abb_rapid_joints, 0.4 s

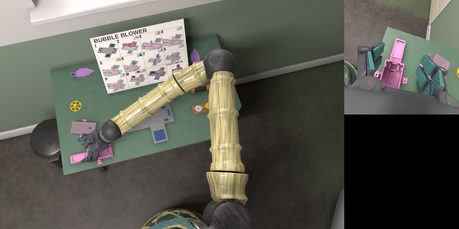R joints 100 41 61 123 64 29 29, 645 30 822, 26 60 -75, 92 -40 0, 84. Torso joints 583. Base. Camera 155 -78 2141, 28 -21 -94, -61 -79 0
MoveAbsJ [100.2,40.9,61.0,122.9,63.6,28.6,29.3], vmax, fine, tool0;
g_MoveTo 83.9;
Set_torso [583.0];
Set_base [0.0,0.0,0.0];

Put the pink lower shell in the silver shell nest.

MoveAbsJ [98.4,40.8,61.6,123.2,60.2,29.4,31.9], vmax, fine, tool0;
g_MoveTo 67.9;
